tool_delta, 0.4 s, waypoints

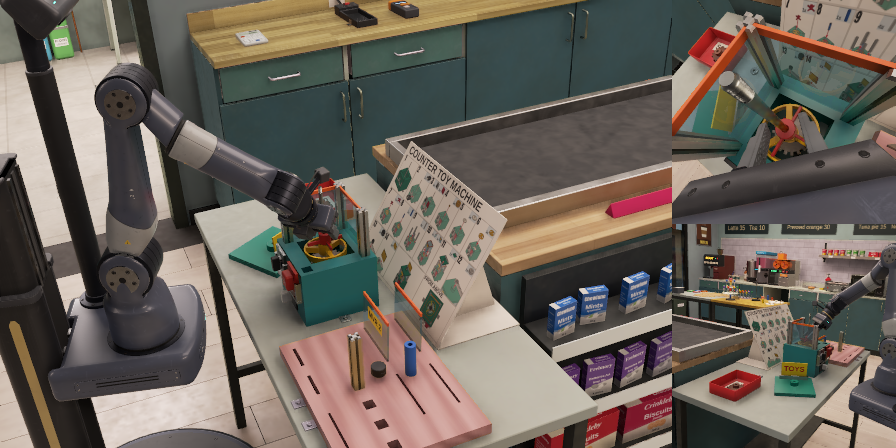R -87 856 1463, 27 76 60, 91 0 -41, 41. Base. Camera 1805, -4 50 87, 100 7 0

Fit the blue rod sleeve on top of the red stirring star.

R501501496500500500501 B500500500
